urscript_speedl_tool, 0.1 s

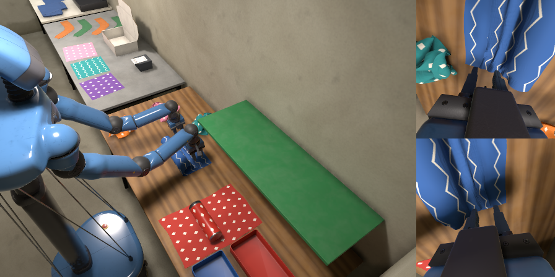R -34 1266 1091, 14 99 8, 84 -16 51, 36. L -152 1267 1283, 14 99 9, -84 17 -52, 36. Base. Camera 1348, 1 72 70, 100 -2 0

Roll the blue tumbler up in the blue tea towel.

speedl(in_tool([0.001, 0.000, -0.053, -0.25, 0.01, 0.00]), a=5) # right
rq_move(159) # right
speedl(in_tool([-0.004, -0.003, -0.050, 0.20, 0.00, 0.00]), a=5) # left
rq_move(157) # left
set_base([0.000, 0.000, 0.00])
